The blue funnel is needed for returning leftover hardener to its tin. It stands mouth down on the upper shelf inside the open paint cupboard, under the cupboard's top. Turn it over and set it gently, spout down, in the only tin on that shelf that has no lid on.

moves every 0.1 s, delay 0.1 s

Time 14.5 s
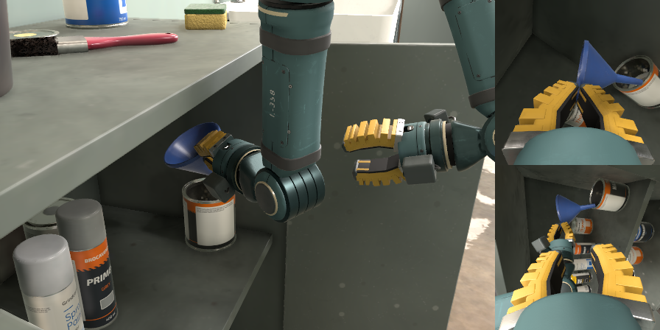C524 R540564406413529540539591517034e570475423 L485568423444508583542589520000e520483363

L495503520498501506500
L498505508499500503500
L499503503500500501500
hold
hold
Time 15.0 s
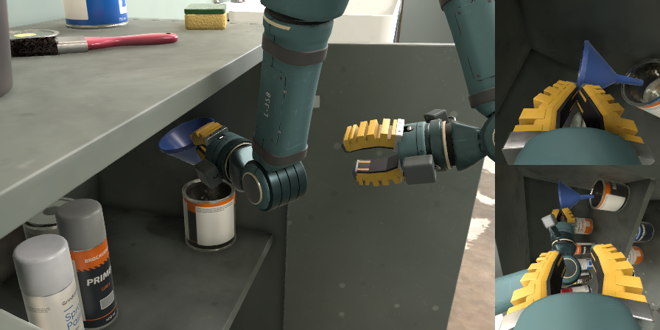C524 R540564406413529540539591517034e570475423 L482569433445505583531594515000e523487368

L502503500499500502500
L505507501499500505500
L508513503498500508500
L511518503497500511500
L514521503496500514500
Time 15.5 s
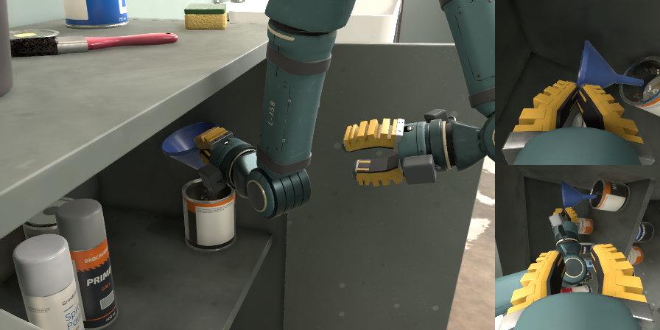C524 R540564406413529540538591517034e570475423 L484573434445502583525596513000e525491370

L515524504495500516500
L514526506496500514500
L510526506497500511500
L504526505498500507500
L499526505
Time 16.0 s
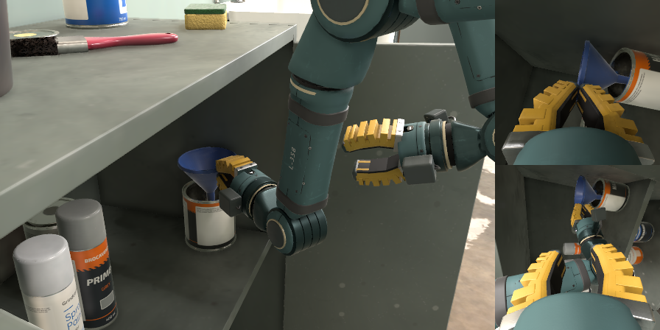C524 R540564406413529540539591517034e570475423 L491586436445495584499600506000e531507375

L497520504
L498514503
L500510502
L500508502500500500529
L500504501
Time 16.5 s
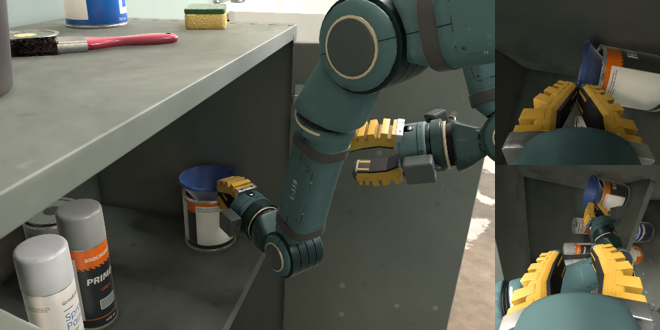C524 R540564406413529540538591517034e570475423 L491596438446494584497600505000e534519374

hold
hold
hold
hold
hold
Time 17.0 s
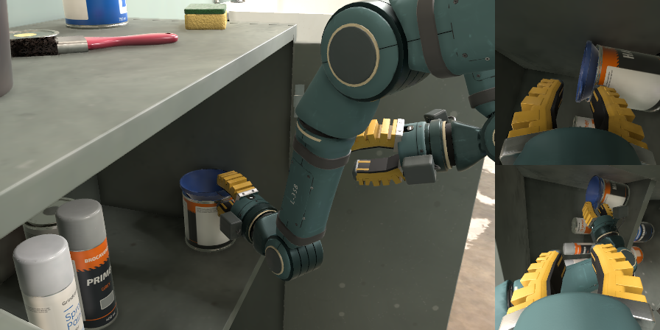C524 R540564406413529540538591517034e570475423 L491597439446494584497600505037e534520374

hold
L504500494
L508499486
L514497478
L519495470
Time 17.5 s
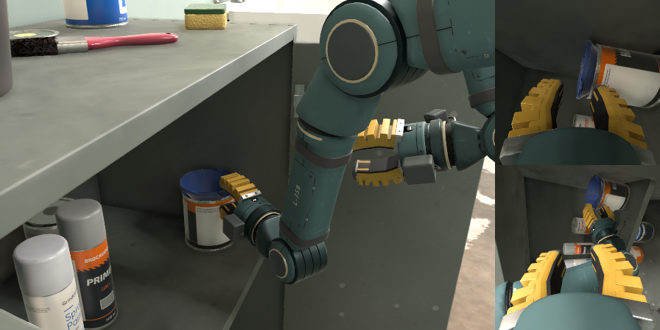C524 R540564406413529540538591517034e570475423 L492597436446494584497600505036e534519374

L522493467
L521490468
L516490475
L510493485
L505497493
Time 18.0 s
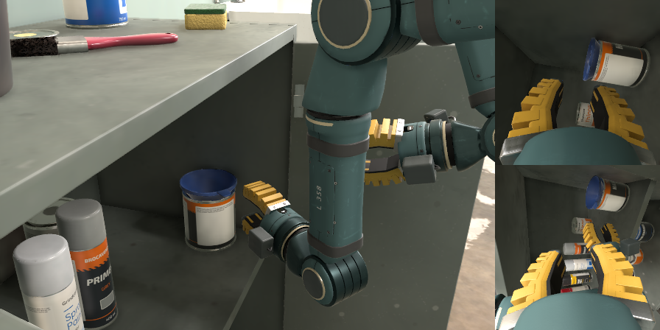C524 R540564406413529540538591517034e570475423 L503592419445494584497600505036e531511374

hold
hold
hold
hold
hold
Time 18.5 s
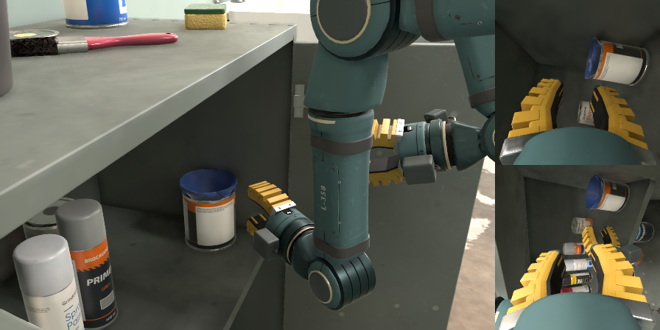C524 R540564406413529540538591517034e570475423 L504592418446494584497600505036e531510374

hold
hold
hold
hold
hold
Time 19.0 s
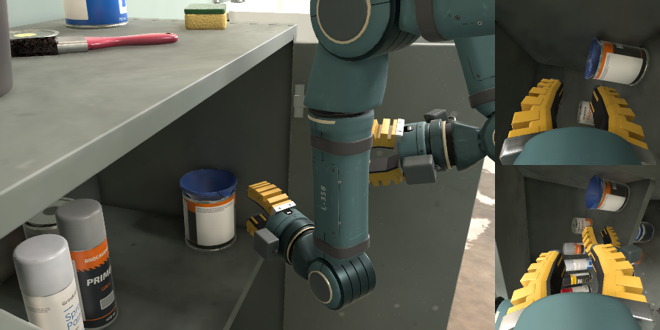C524 R540564406413529540538591517034e570475423 L504592418446494584497600505036e531510374

done
